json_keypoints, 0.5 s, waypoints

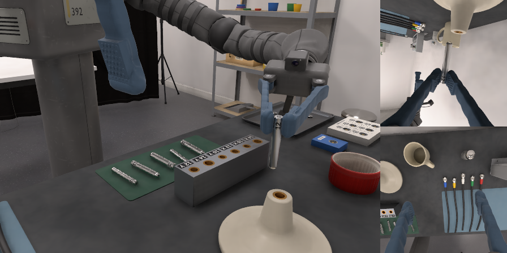R 449 -511 273, 0 0 -100, -37 -93 0, 124. L 577 -245 180, -7 -97 -22, 100 -8 1, 10. Camera 598 -641 325, -32 87 -37, 94 35 1
{"right": {"points": [449.1, -511.5, 393.3, 475.4, -444.4, 273.4, 422.8, -578.5, 273.3]}, "left": {"points": [585.5, -127.9, 206.9, 591.8, -245.8, 180.5, 561.5, -243.4, 180.3]}}

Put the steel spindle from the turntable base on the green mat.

{"right": {"points": [449.0, -511.4, 393.4, 475.5, -444.5, 273.4, 422.7, -578.5, 273.4]}, "left": {"points": [544.9, -65.6, 253.4, 511.4, -152.6, 177.1, 493.2, -143.2, 177.2]}}
